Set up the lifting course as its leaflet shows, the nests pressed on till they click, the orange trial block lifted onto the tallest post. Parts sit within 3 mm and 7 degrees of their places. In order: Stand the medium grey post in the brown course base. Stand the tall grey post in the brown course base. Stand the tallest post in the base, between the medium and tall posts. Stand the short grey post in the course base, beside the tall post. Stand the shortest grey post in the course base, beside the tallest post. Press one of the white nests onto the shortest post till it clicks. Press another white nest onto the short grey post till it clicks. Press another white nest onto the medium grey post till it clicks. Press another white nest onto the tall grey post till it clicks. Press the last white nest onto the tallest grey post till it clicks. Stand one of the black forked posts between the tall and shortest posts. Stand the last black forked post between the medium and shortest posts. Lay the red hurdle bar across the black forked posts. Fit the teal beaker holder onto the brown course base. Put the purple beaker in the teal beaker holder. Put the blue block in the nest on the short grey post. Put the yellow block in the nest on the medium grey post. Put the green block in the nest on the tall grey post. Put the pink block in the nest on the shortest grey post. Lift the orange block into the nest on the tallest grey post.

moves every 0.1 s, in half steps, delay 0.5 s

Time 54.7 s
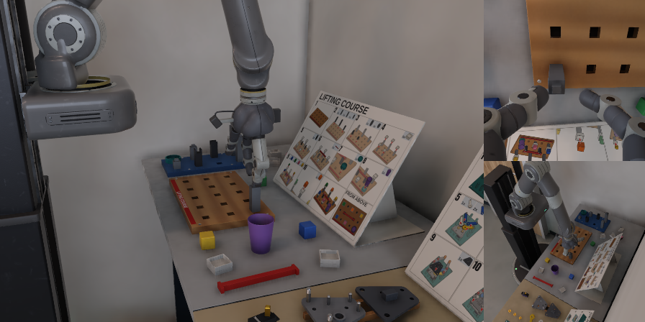C519 R503588502501600507475494597035t500470676i530623659m500528678r470623659e469428485

R489488601500554502500
R489490603500554502500i500505496r500505496
R489492603502554500500i500503497r500503497
R489494603502556500500e458520572
R489498605500556500500i500505496r500505496e456528576
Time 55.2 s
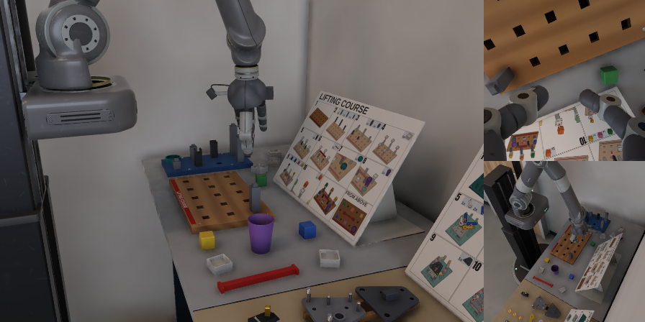C519 R500580528503600506516494599035t500470676i530621660m500528678r470621660e456424502

R488500611500554500500i500505496r500505496e458532572
R488502613502554500500e460538572
R488504611502550500500
R488510607502542500500
R490514593502532498500r500501499
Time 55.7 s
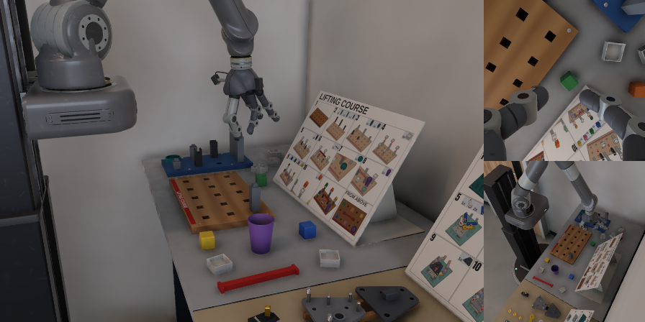C519 R498577556504600504564494577035t500470676i530619662m500528678r470619662e445428521

R493518568502522498500
R496518540502512500500
R500510518502504500500
hold
hold
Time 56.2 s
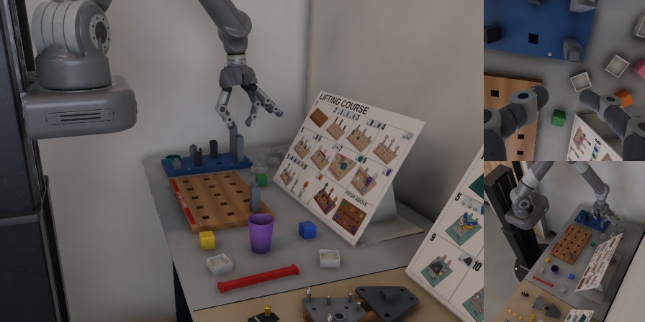C519 R494579587505600502592495540035t500470676i530624657m500528678r470624657e435440541

hold
hold
R502514498500502500500
R502530498
R504540500
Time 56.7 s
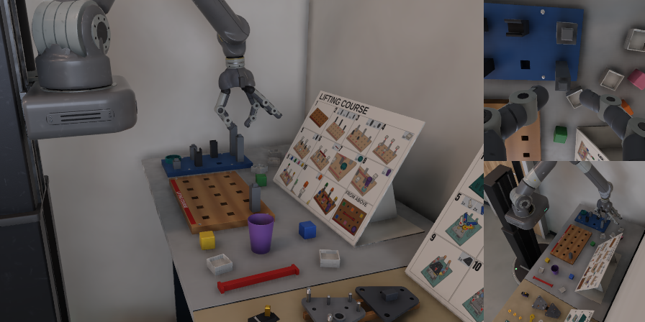C519 R493582595505600502595494532035t500470676i530624657m500528678r470625657e433446548

R504542500
R502534498
R500522498
R498512500
hold
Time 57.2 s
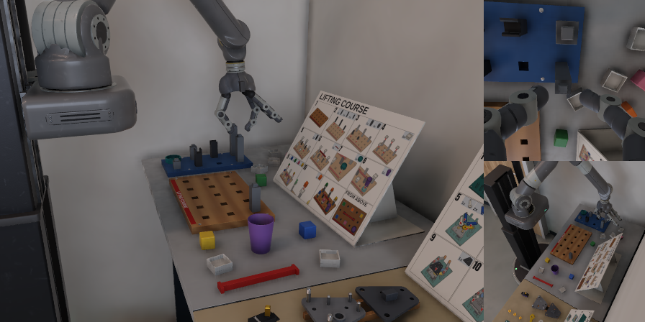C519 R494586595505600502595494531035t500470676i530624657m500528678r470625657e434448549

hold
hold
hold
Rt500505500m500497501
R500502500t500512500m500489501
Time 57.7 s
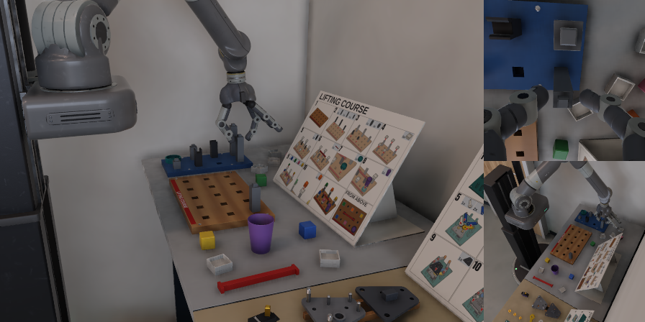C519 R494593595505600502595494531035t500470676i530624657m500528678r470625657e436452552

Rt500508498i500499501m500490497r500498502
R500502498t500503500i500500499m500497500r500499500
Rt500503499m500495499
Rt500514495i500498502m500479492r500498502
Rt500524490i500497503m500464482r500497503
Rt500528487i500494505m500459477r500494504
Rt500526488i500492506m500462479r500492506
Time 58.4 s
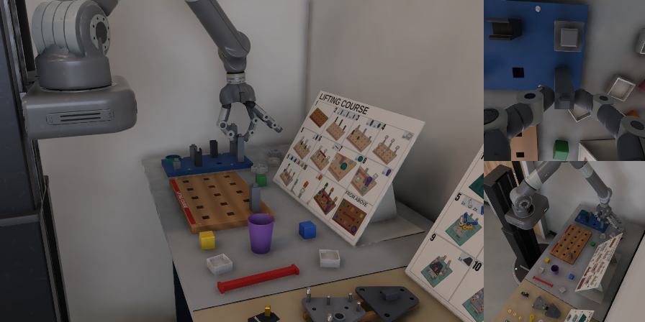C519 R494593595506600502595494531019t500477676i530624657m500520677r470624657e436452552

Ri500492506m500463480r500492506
R500496500t500523490i500494504m500465482r500492505
R500484500i500494504m500466482r500492505
R500468498t500522490i500495503m500466483
R497460488i500495503r500493504
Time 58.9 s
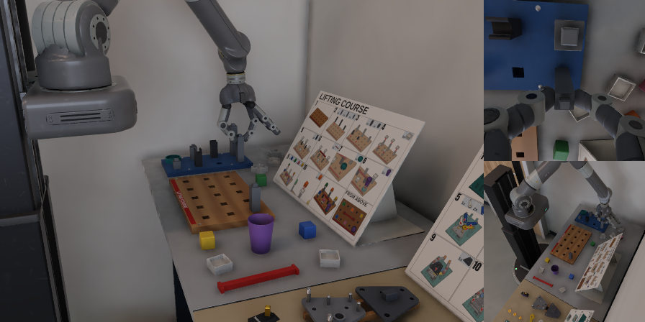C519 R494594595506600502595494531015t500479675i530617664m500518677r470615665e437452552

R493462471i500495503m500467483
R486468444i500495502
R481476419i500496502r500497501e484452458
R476486405i500497502m500467484r500497501
R474494403i500495502r500497501
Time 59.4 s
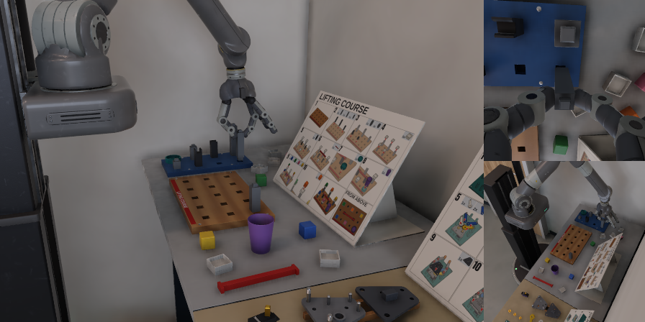C519 R494589594506600502595494531015t500479675i530607671m500518677r470605671e436450551

R476504405i500497501r500496501
R479512411498502500500
R483520434t500521491i500497501
R488526460
R496518481
